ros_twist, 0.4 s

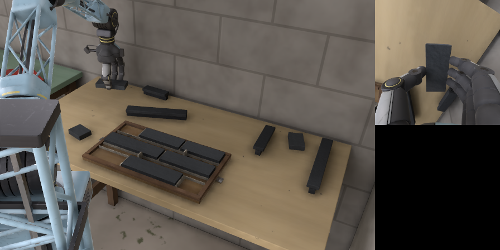R 880 -64 89, 5 0 -100, 99 -15 5, 49, tips 0 -38 176, 30 35 178, 0 34 178, -30 34 178. Base. Camera -620 -352 836, 84 -3 -54, -2 -100 2

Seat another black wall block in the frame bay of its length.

twist: {linear: {x: -0.222, y: -0.027, z: 0.003}, angular: {x: -0.01, y: 0.00, z: -0.18}}
gripper: {position: 0.034}
thumb: {thumb_x: 0.000, thumb_y: 0.000, thumb_z: 0.000}
index: {index_x: 0.000, index_y: 0.000, index_z: 0.000}
middle: {middle_x: 0.000, middle_y: 0.000, middle_z: 0.000}
ring: {ring_x: 0.000, ring_y: 0.000, ring_z: 0.000}
cmd_vel: {linear: {x: 0.000, y: 0.000}, angular: {z: 0.000}}
